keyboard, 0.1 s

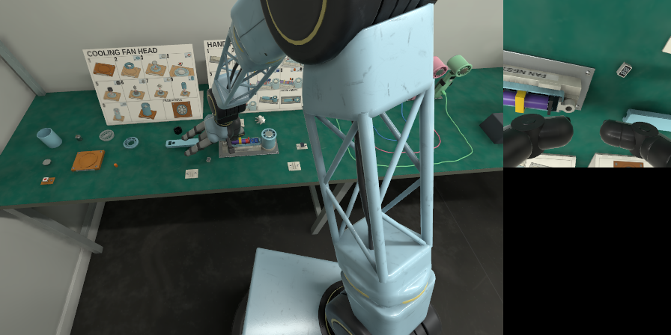R -114 694 578, -17 94 30, -95 -8 -30, 23, tips 0 -24 158, 30 125 157, 0 21 160, -30 123 159. Camera 796, 0 83 55, 100 0 0

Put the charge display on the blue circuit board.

> a6 f2 s2 q4 l1
